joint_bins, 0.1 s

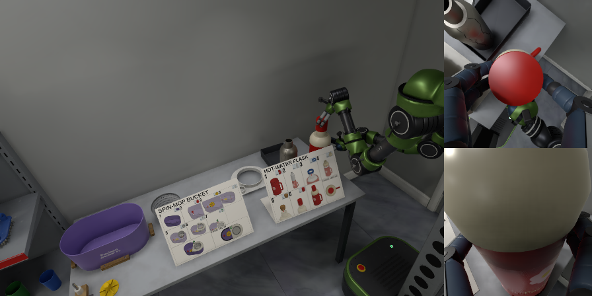R joints -12 9 74 81 -69 5, 617 67 152, 73 64 -24, 66 -75 1, 108, tips 0 -62 146, 12 63 147, -12 63 147. L joints -17 22 112 16 -91 129, 622 67 328, 37 18 -91, 42 -91 -1, 56, tips 0 35 144, 12 -38 147, -12 -38 146. Torso joints 633. Base. Camera -336 1094 1205, 74 -31 -60, -47 -87 -14

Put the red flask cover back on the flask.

128 128 128 128 128 128 188 128 128 128 128 128 128 128 128 128 128 128 128 128 128 128 84 128 129 129 128 128 128 128 128 128 128 128 128 128
